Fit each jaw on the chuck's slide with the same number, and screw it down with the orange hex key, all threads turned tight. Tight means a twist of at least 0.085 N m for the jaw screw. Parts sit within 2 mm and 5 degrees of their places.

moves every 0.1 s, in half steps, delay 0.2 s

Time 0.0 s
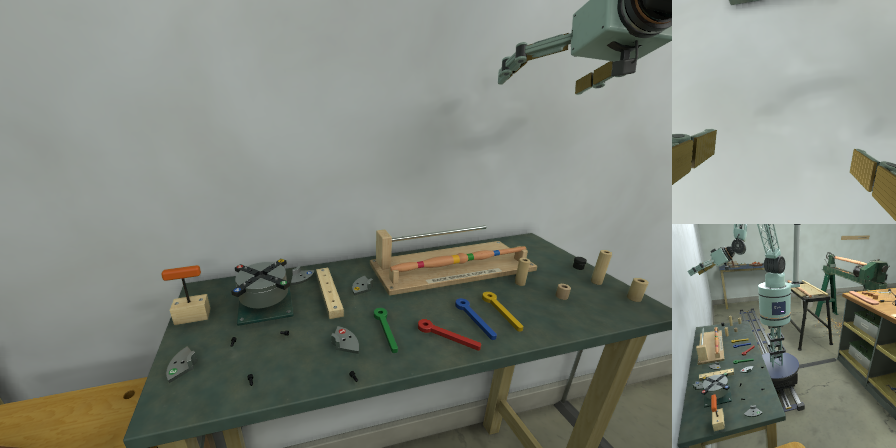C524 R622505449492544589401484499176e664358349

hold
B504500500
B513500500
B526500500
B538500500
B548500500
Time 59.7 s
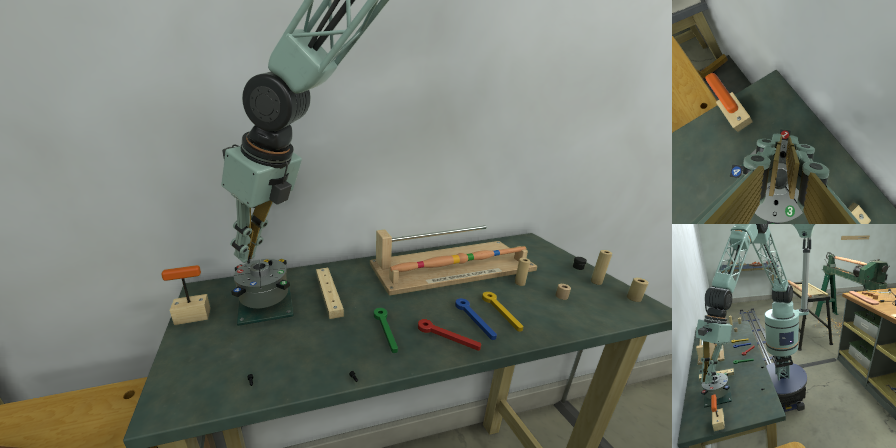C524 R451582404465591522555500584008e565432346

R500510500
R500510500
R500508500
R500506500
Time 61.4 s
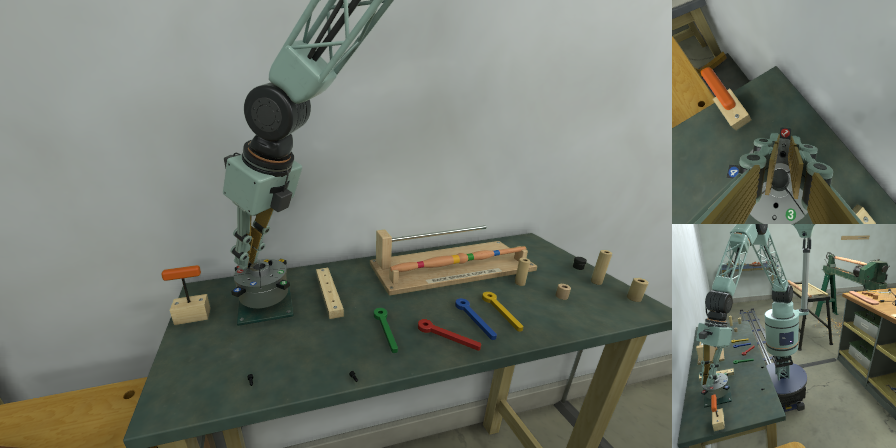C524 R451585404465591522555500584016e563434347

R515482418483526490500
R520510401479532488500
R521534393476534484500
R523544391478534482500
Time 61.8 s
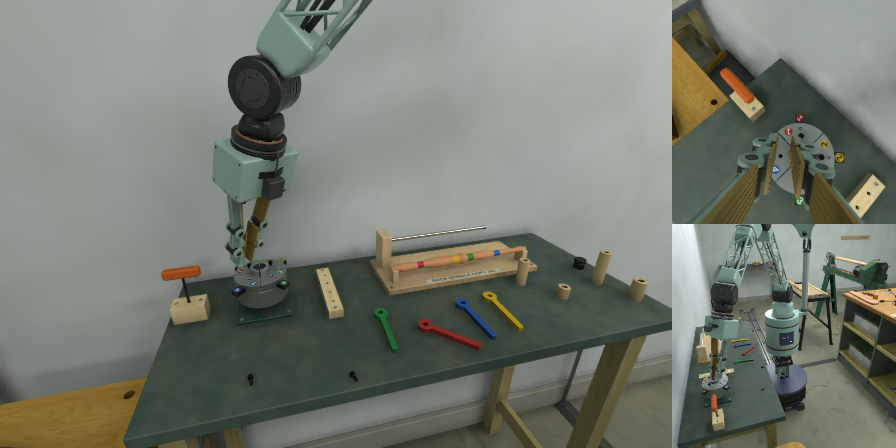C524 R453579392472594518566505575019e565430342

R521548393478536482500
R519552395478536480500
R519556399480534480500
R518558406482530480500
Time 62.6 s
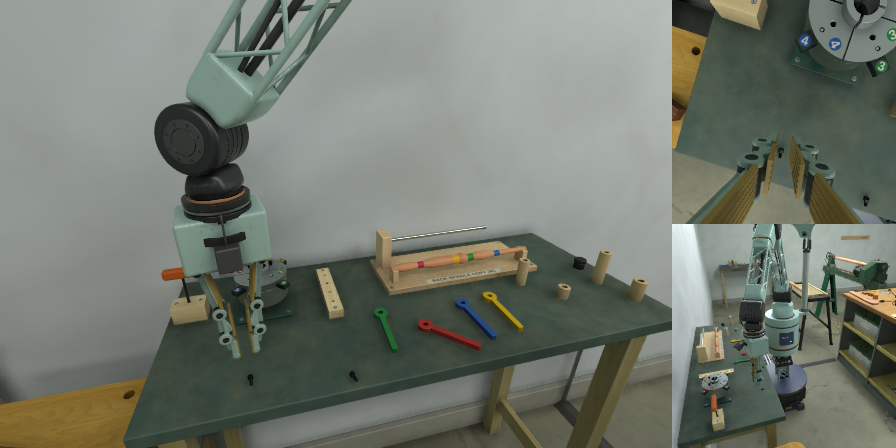C524 R460599352499600502593500536019e551439329

hold
hold
R500502500
hold
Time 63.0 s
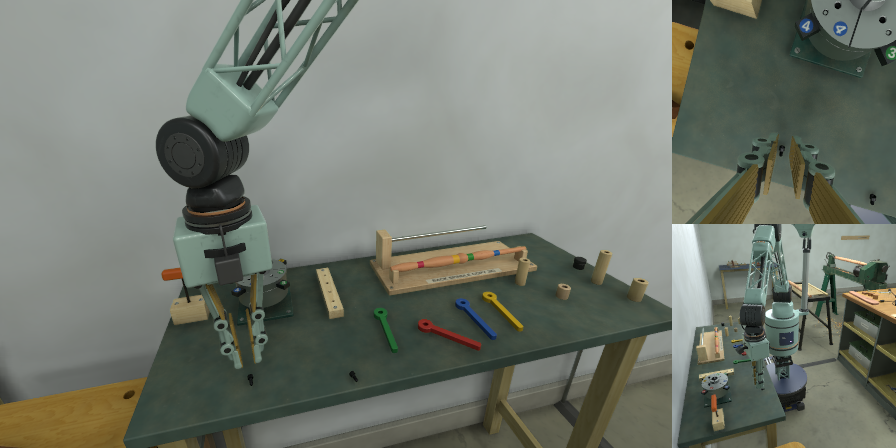C524 R461602351500600500594500535019e548441329

R502502500
hold
hold
hold
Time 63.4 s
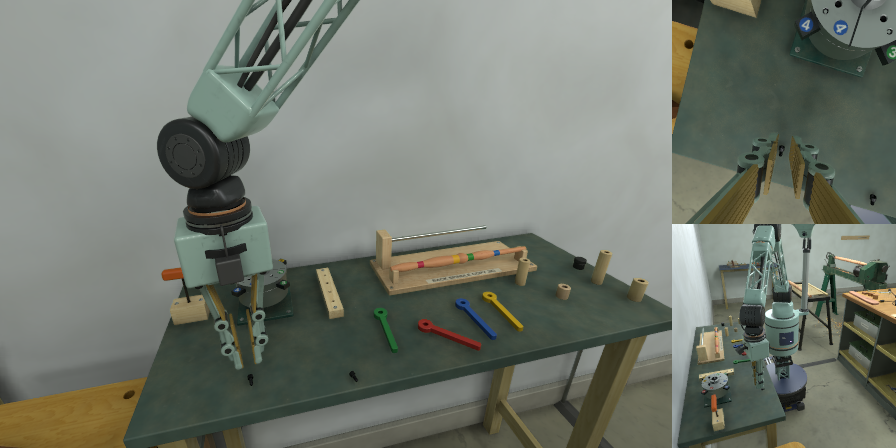C524 R461602351500600500594500535019e548441330

R498504500
R498510500
R500520498500502500500
R502526498
R500528498500504500500
R500526498
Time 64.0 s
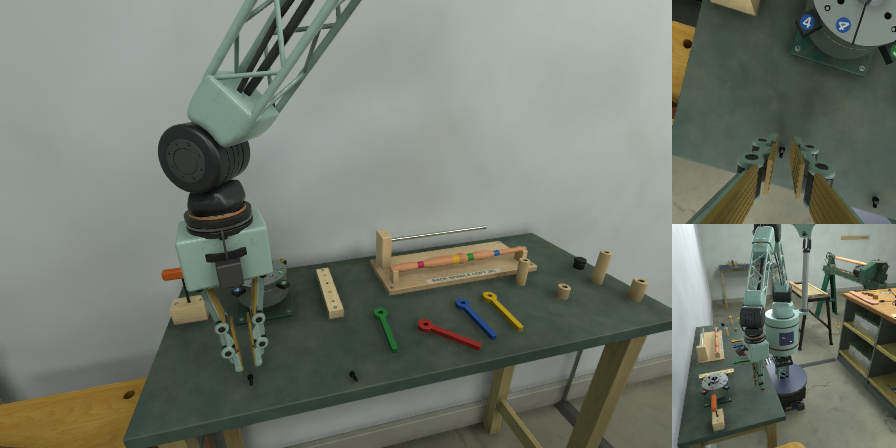C524 R461604351500600500594500534019e547442330

R500518498500502500500
R500510500
R498504500
hold
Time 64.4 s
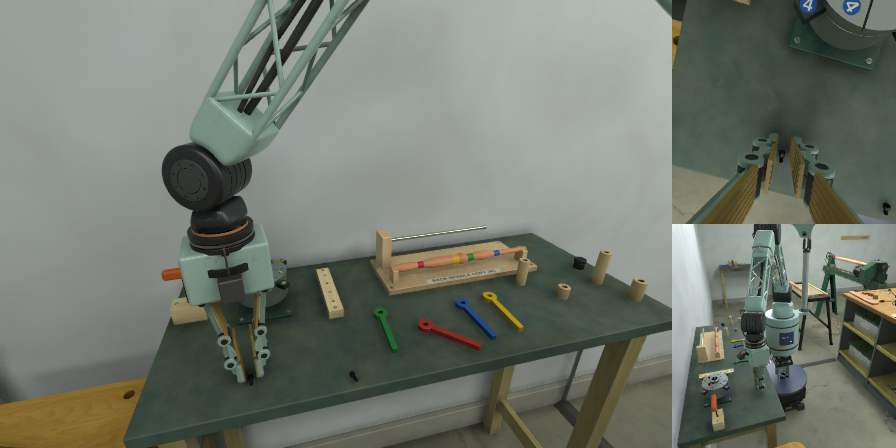C524 R461610350500600500595500532018e545445330

R500502500500500500490
hold
hold
hold
hold
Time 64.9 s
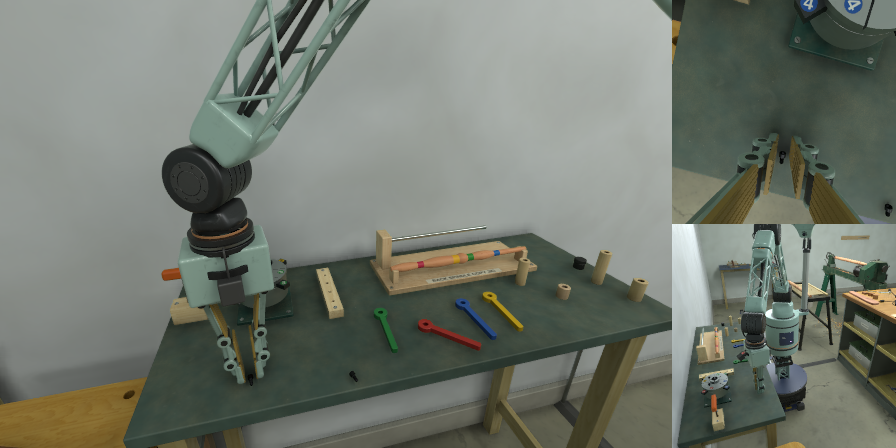C524 R461610350500600500595500532017e545445330

hold
R498488502500496502500
R497476506501488506500
R495470513502468516500
R492474519503452524500
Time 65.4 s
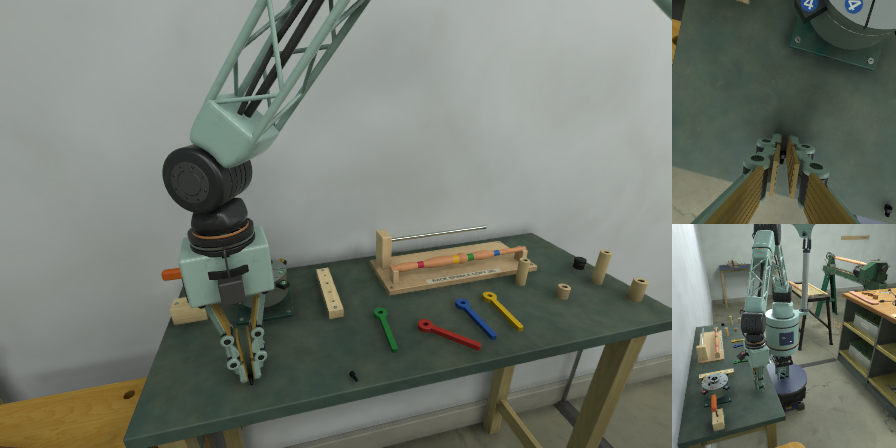C524 R460610351500600500594501533009e545445330

R490480523505446526500
R490482523507448523500
R490486521508450521500
R490484519510452519500
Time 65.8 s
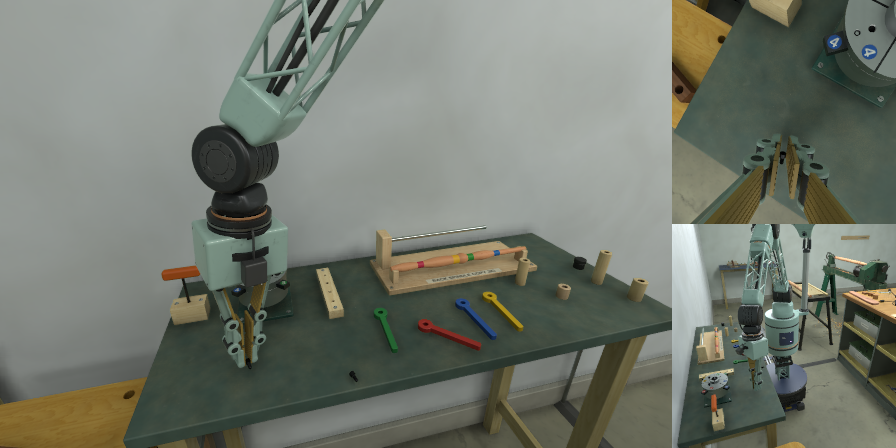C524 R459604354485599500579512560009e553438332

R490486519512456517500
R490488519512456515500
R490486519511454513500
R488488521511454513500
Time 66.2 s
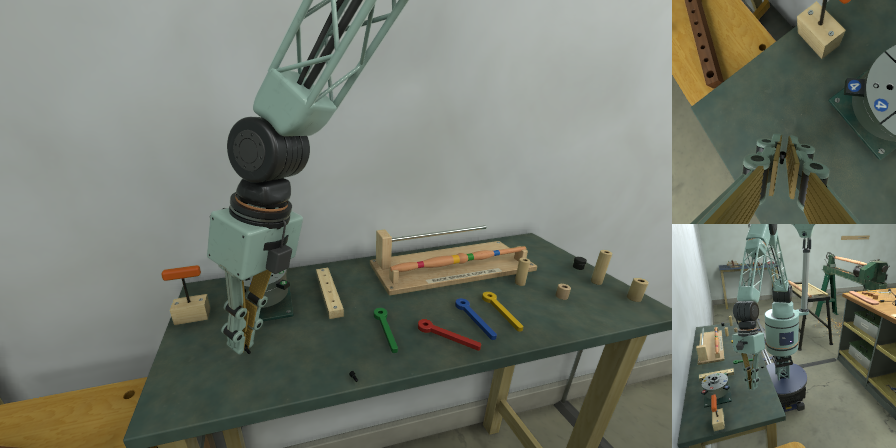C524 R457601359472596499550516585009e558434335

R486486522511450511500
R484486524513446509500
R483484526515440506500
R479484530514432502500
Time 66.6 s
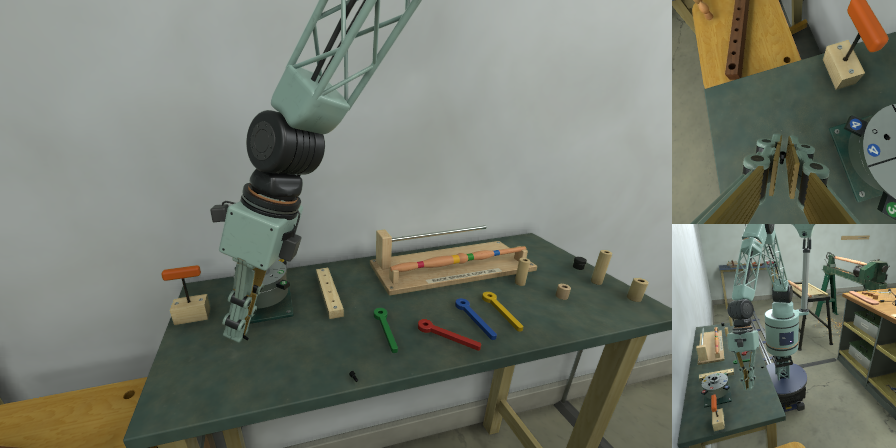C524 R454598363464593496516511598009e560433339

R476482535514424501500
R474482537512422497500
R475484533508422495500
R473486533504426496500
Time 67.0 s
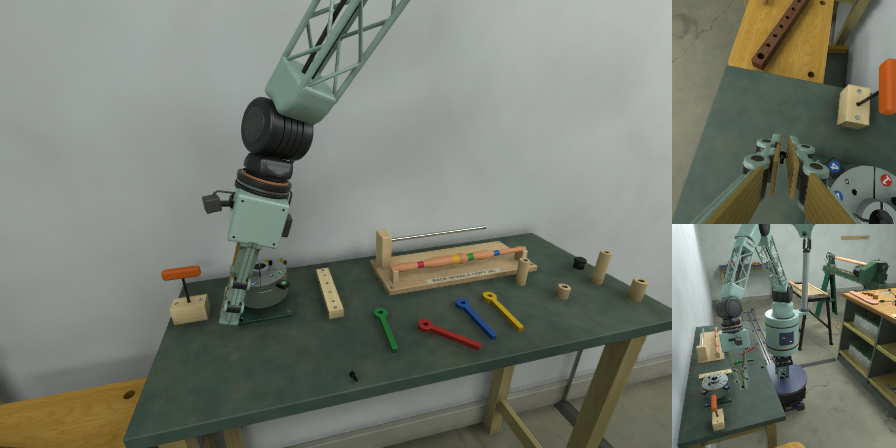C524 R450594369466593488467500594009e559436345

R479492528500438496500
R486498518498458496500
R493502513498476498500
R503502514500490502500
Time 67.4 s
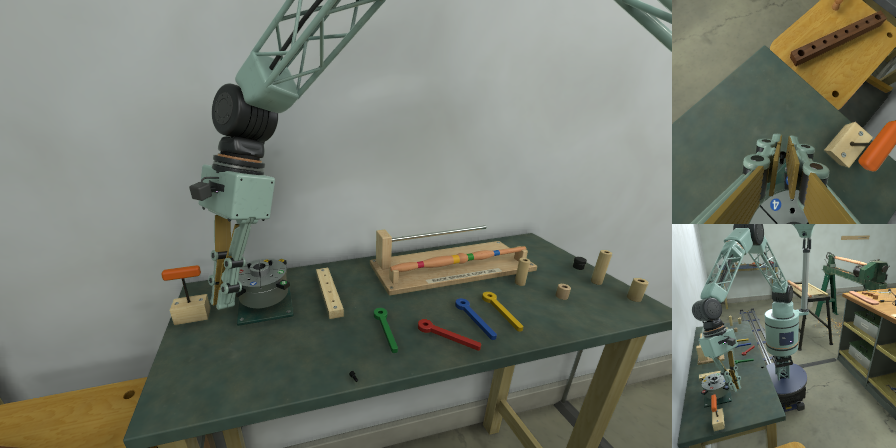C524 R445591376480595477423499564009e552447354

R510500515502498502500
R509496513506502497500
R507498511511502493500
R507500511515502490500
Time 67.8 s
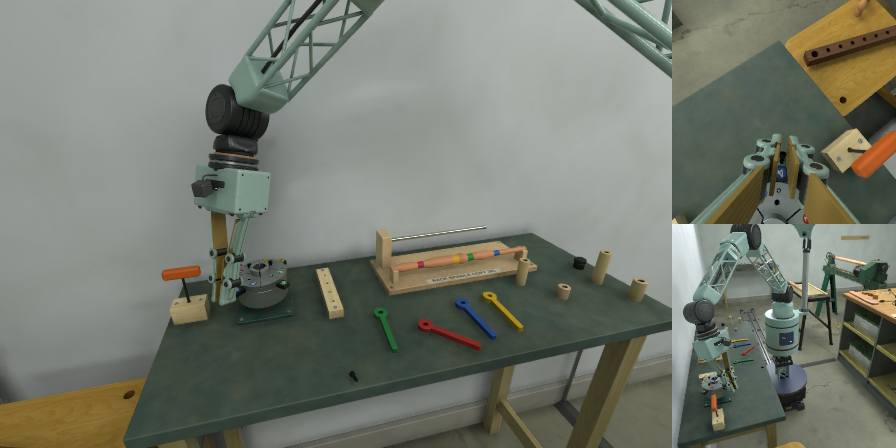C524 R445591379483595474416500555009e550450356

R505500510515500490500
R503500508513500493500
R503500508510500495500
hold
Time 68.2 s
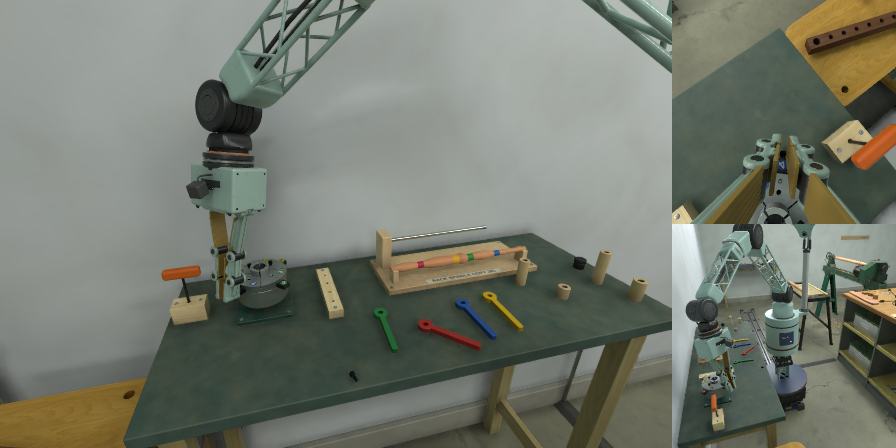C524 R446591381489598482416500555009e549449353

hold
R498498498498500502500
R493494491496500502500
R495478492489500507500
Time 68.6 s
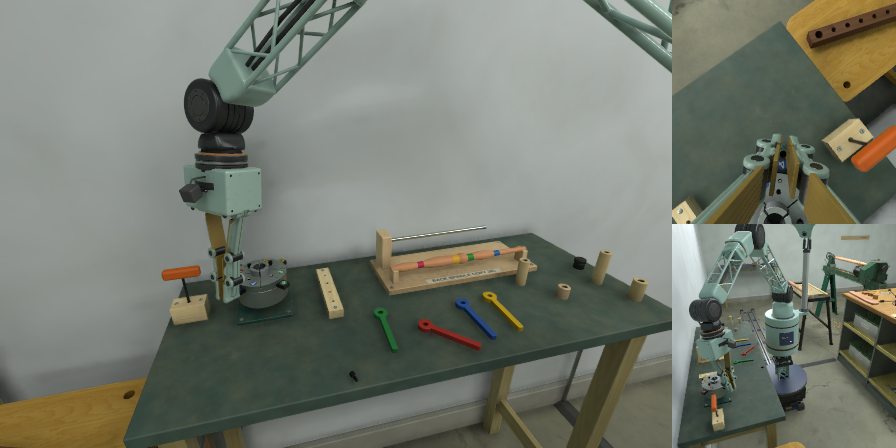C524 R446591381491598485416500555009e548449352

R502464502483500512500
R514458523477500514500
R522466532477500514500
R527482545481500512500
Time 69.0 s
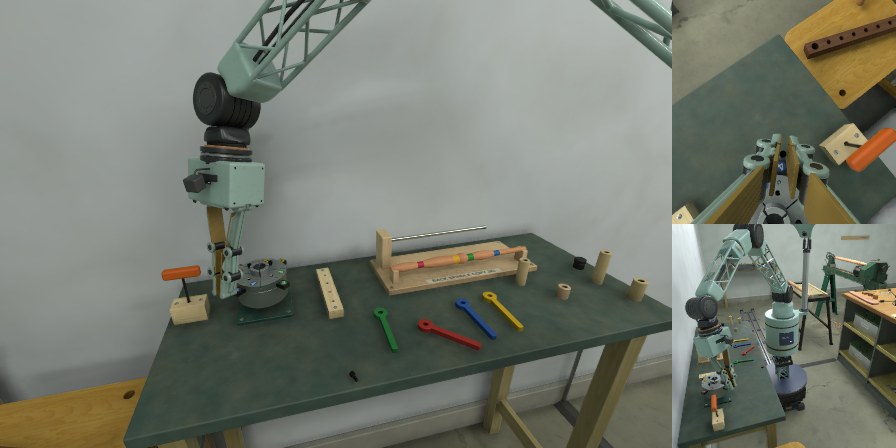C524 R446587381486597479417500555009e551448354

R529492545485500508500
R524500538
R517502524
R507502509500500500500
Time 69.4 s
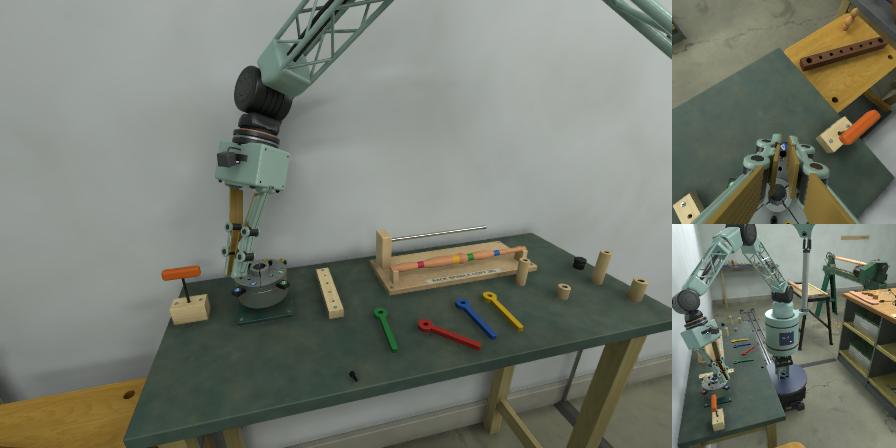C524 R451582389478592467417500555009e558446364

hold
hold
R500500500
hold
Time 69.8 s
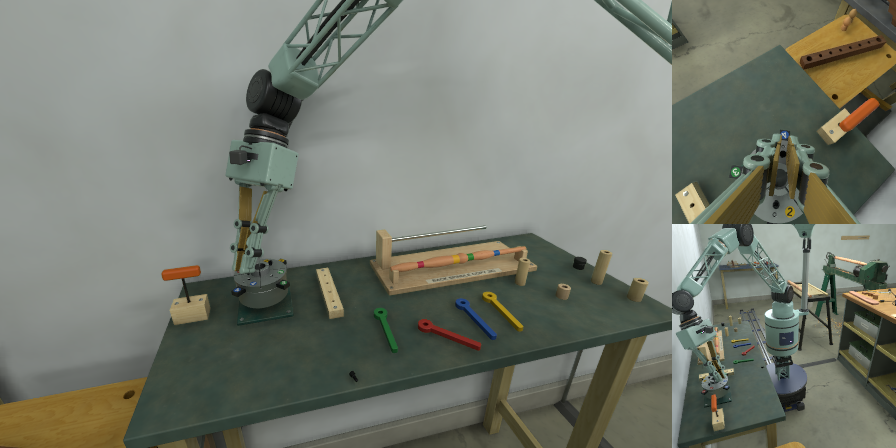C524 R453582392477591465417500555009e559446367

hold
R500498500
hold
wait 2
R500506500
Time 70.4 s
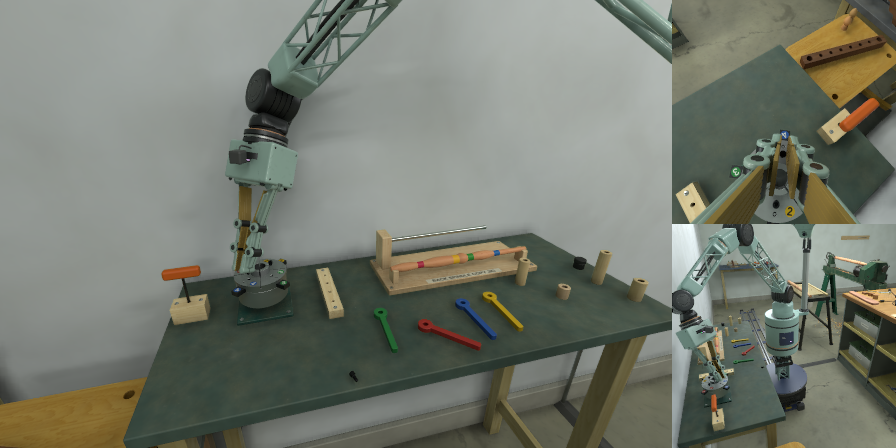C524 R453582392477591465417500555009e559446366

R500512500
R500514500
R500510500
R500508500
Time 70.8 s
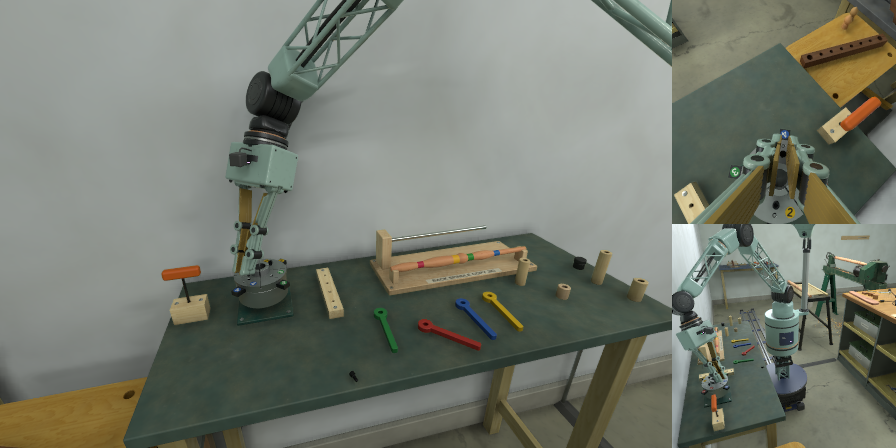C524 R453584392477591465417500555009e559447367

R500508500
R500508500
R500506500
R500504500
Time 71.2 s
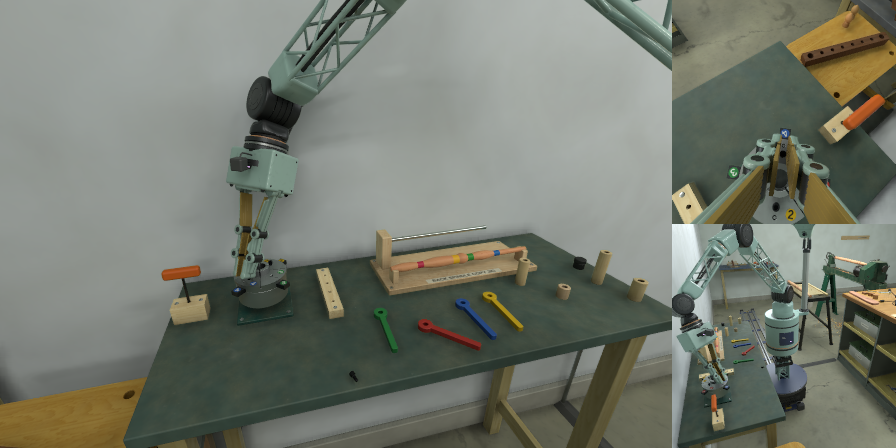C524 R453586392477591465417500555009e558448367

hold
hold
R500500500500500500507
hold
hold
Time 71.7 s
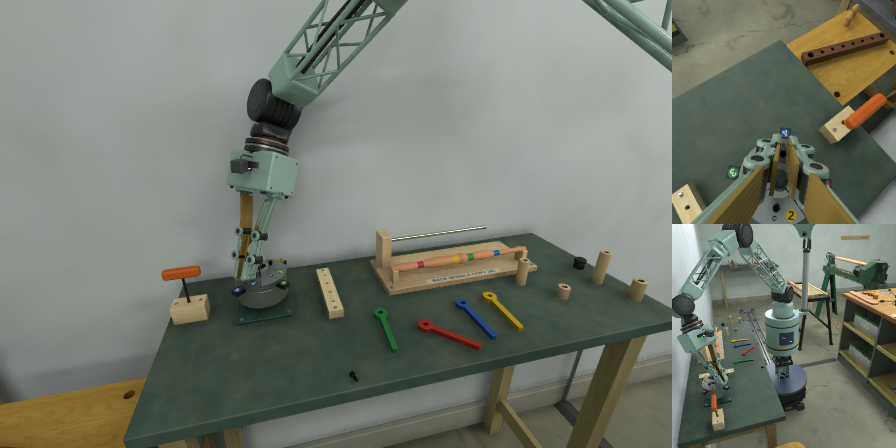C524 R453586392477591465417500555009e558448367

hold
R500496500
R502482500500502500500
R508468495500508500503
R530472477502530500500
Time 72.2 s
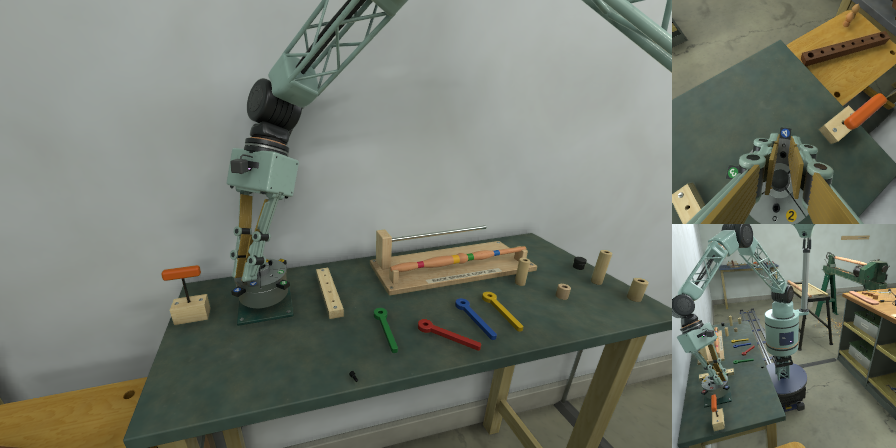C524 R453586392477591465417500555016e558448367

R552486460502554500500
R567500447502568500500
R573512446500572498500
R574520444495574494500
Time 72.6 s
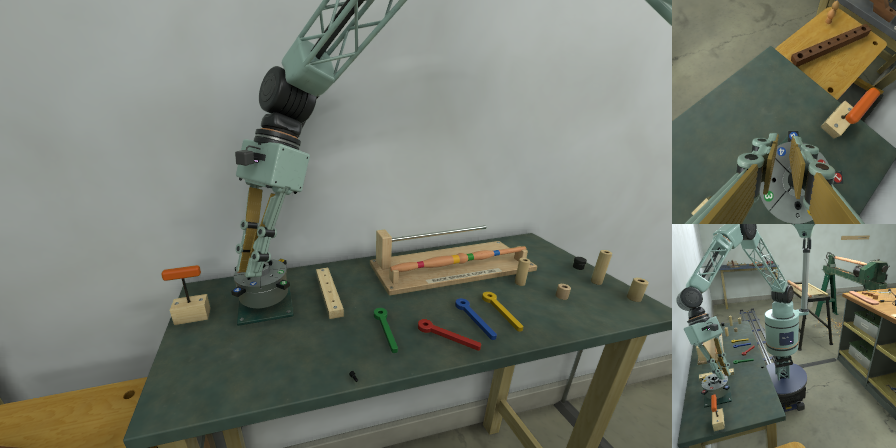C524 R459581387470591471430500572019e566437361

R572522444491574493500
R565526447489568489500
R559528451486562485500
R550524458486554485500
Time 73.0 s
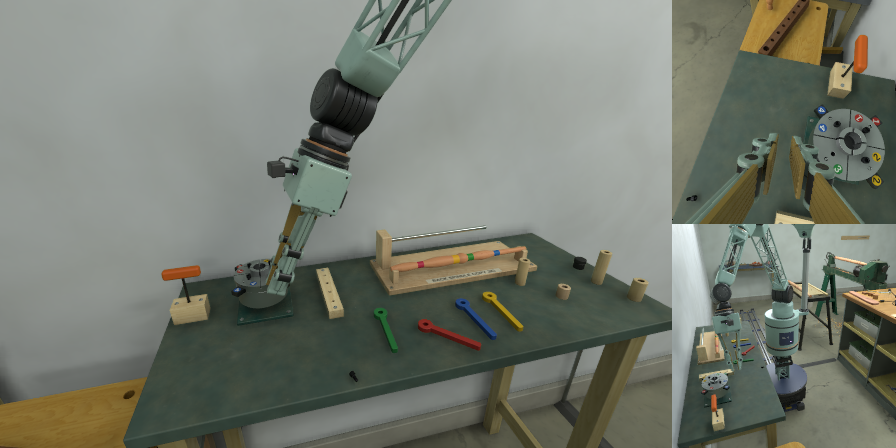C524 R474585375459591488479503598019e579422347

R542520463488544483500
R535520470490538483500
R533518472490536483500
R531518473490534483500
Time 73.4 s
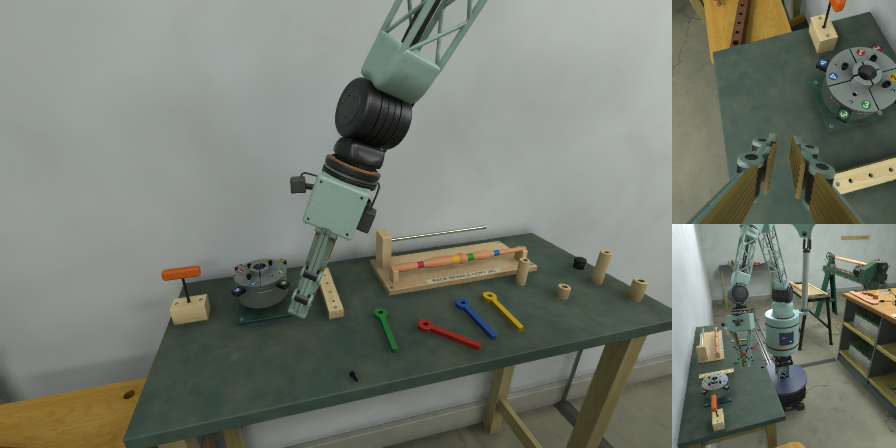C524 R486590366463593496522512597019e582418339

R530516477492534483500
R527518475492534481500
R529518475494536481500
R531520475494538479500
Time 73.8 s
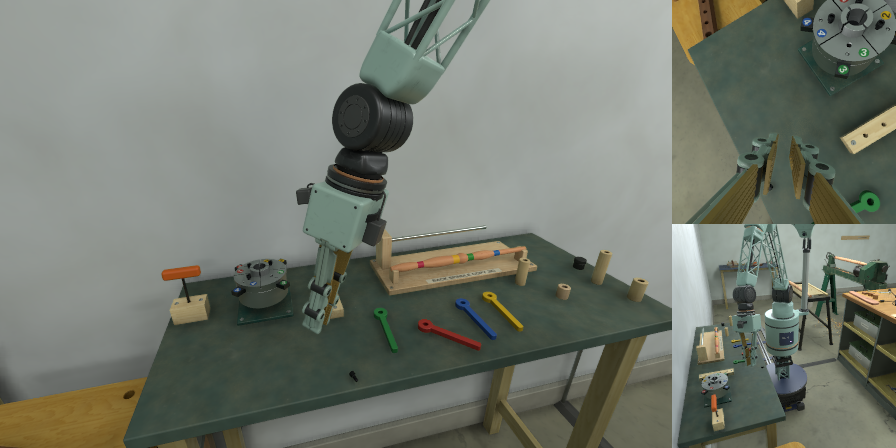C524 R492594360473596499548515587019e581418335

R533522470495542476500
R535524470495546474500
R531524473497538476500
R522520482498526482500
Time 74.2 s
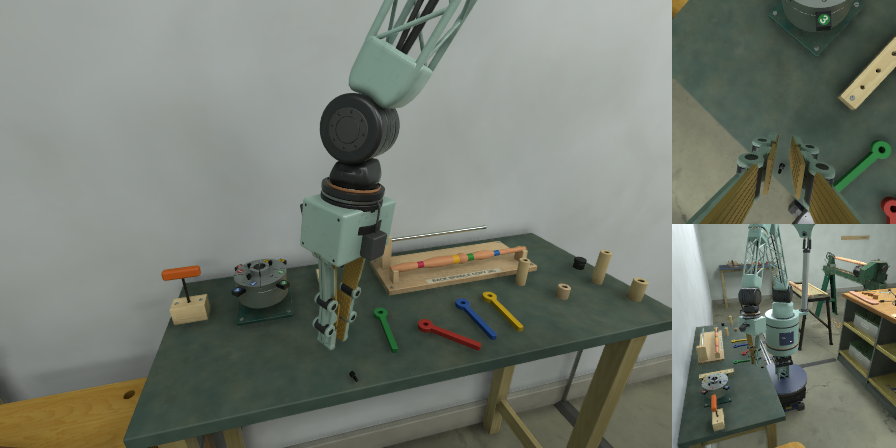C524 R499598355487599500572509569019e577419331

R511512489499514490500
R504504496500506496500
hold
hold
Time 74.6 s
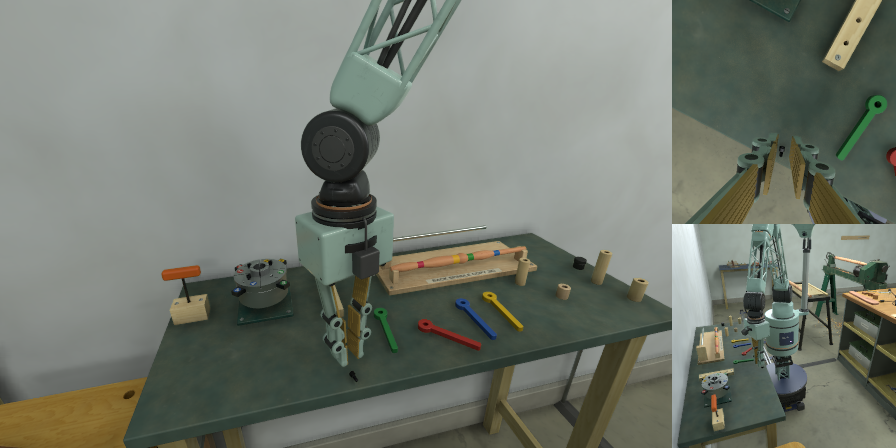C524 R504602350500600500586500552019e571422329

R500506500
R500510500
R500518500
R500524498
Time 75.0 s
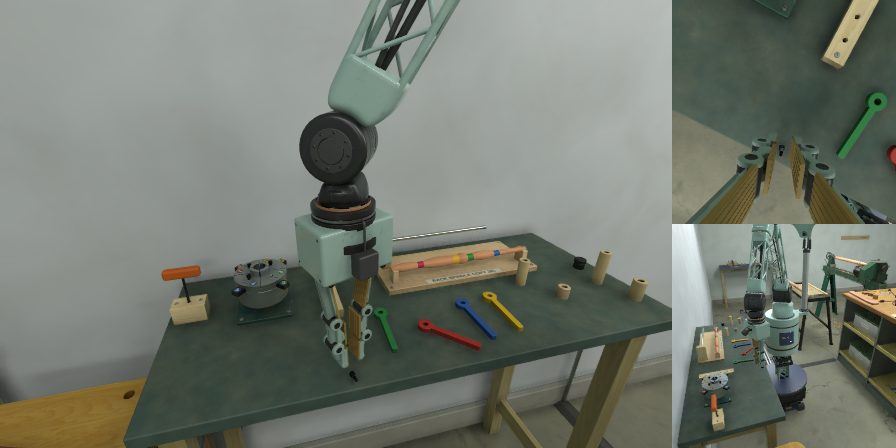C524 R504603350500600500586500551019e571423329

R498528498500498500500
R498526498
R498520500
R500512500
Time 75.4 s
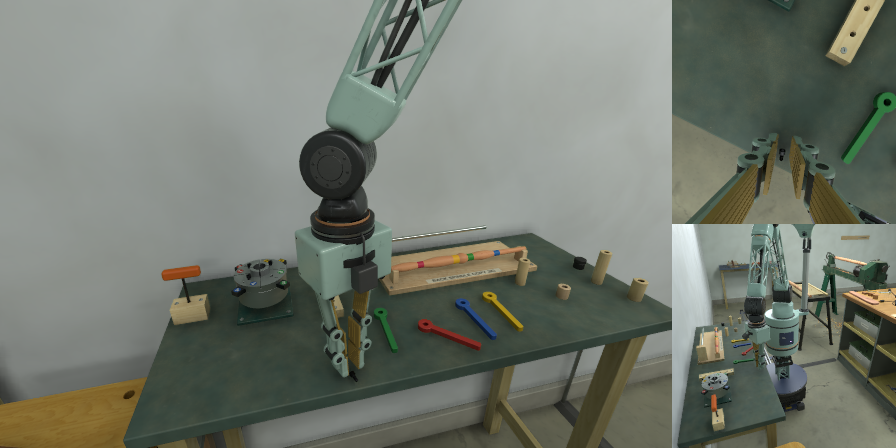C524 R504608350500600500585500552019e568425330

R500504500
hold
R500500500500500500489
hold
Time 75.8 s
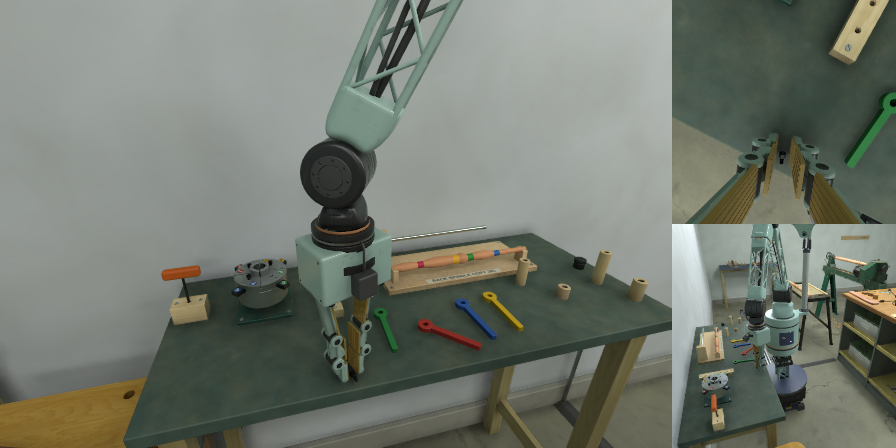C524 R504610350500600500585500552019e566427331

hold
hold
hold
hold
hold
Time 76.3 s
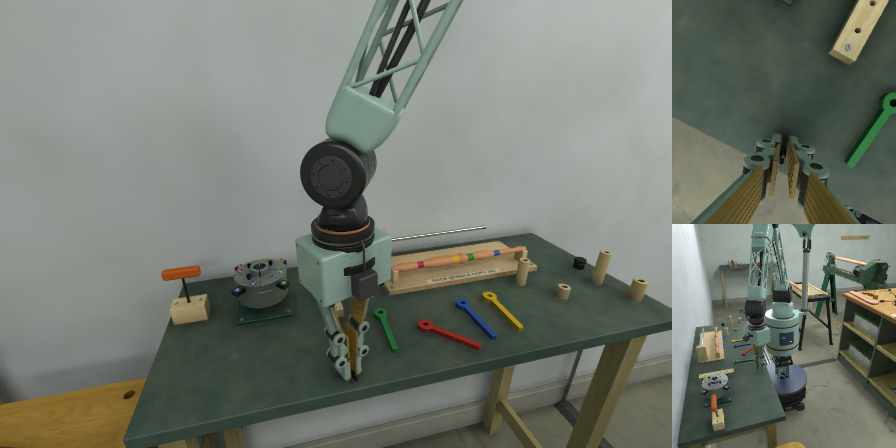C524 R504610350500600500585500552009e566427331

hold
R500484500
R500462500500498502500
R498432504501486506500
R495414509503472510500
R492418515507454513500
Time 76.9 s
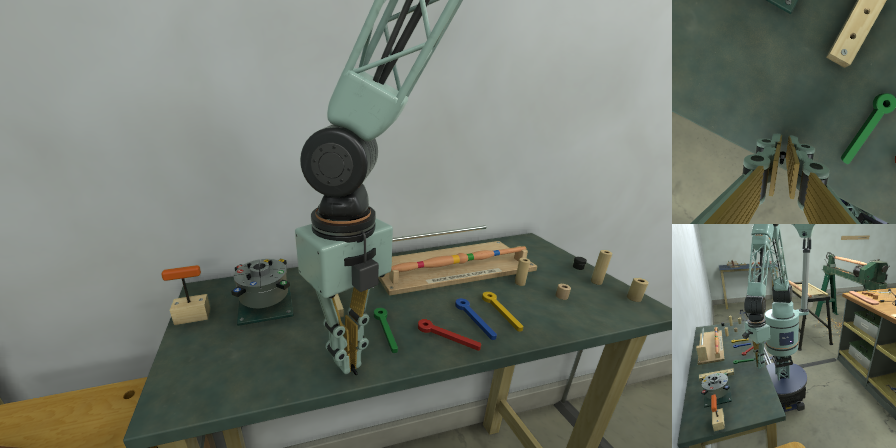C524 R504604350499600500584501554009e568424330

R490438519512440519500
R488460521514434519500
R490470521516434516500
R488480519518438514500
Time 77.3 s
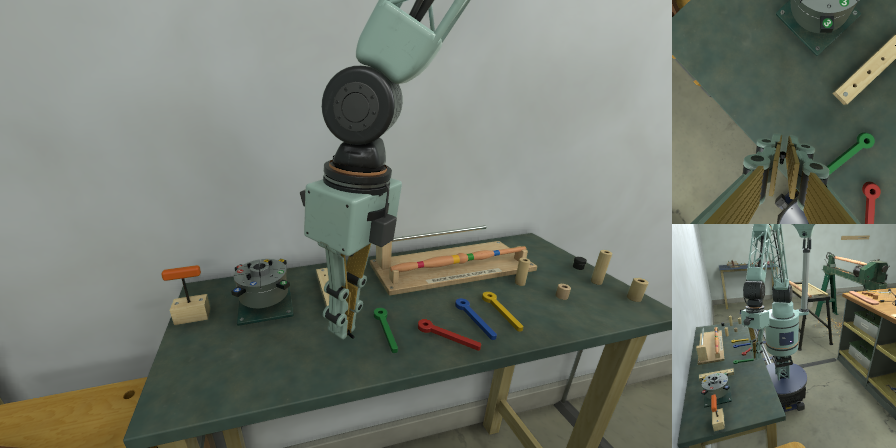C524 R502589353487599504559505581009e583415327

R488486519517442512500
R488488519517442510500
R488492519519444508500
R488492519521444508500
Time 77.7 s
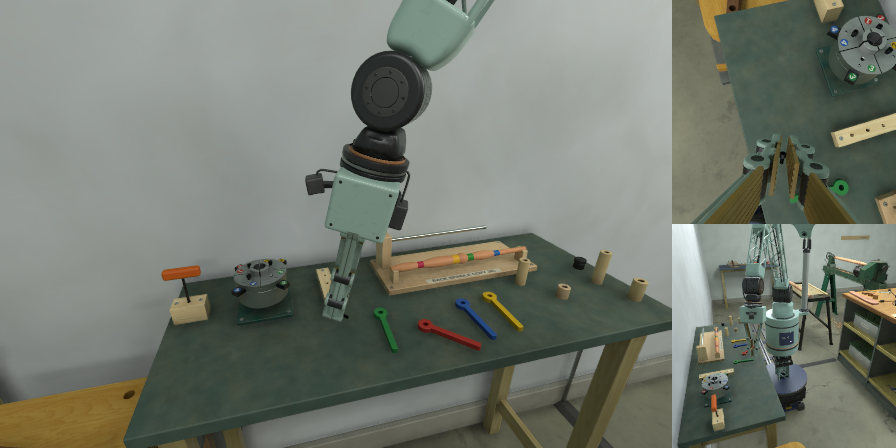C524 R499585357474596507517497599009e590411327

R488496519521444504500
R488498521520444502500
R486498520520442500500
R486500522520440496500
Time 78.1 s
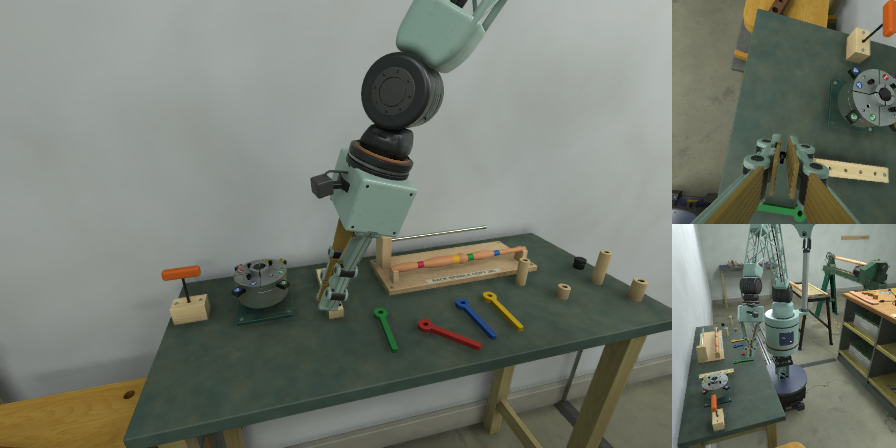C524 R497583362467594508475483595009e592410328

R484502524519436494500
R480502524519432492500
R481504526519428486500
R477506529516424482500
